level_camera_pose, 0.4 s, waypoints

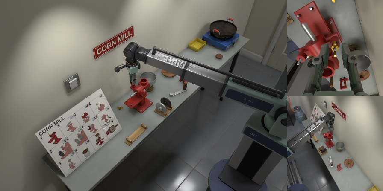R -70 1055 1099, 0 100 0, -42 0 91, 26. Base. Camera 1275, 0 74 68, 100 0 0
R482764525500600500458500591026 B500500500

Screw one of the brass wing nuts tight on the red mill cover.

R483764525500600500457500590000
